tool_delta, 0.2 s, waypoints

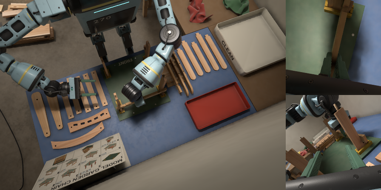R -233 963 322, 99 9 7, 3 39 -92, 60. L 22 1040 284, 24 96 11, 38 1 -92, 11. Base. Camera 1112, 3 96 28, 100 -3 0

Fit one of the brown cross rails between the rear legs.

L498500509500500500489
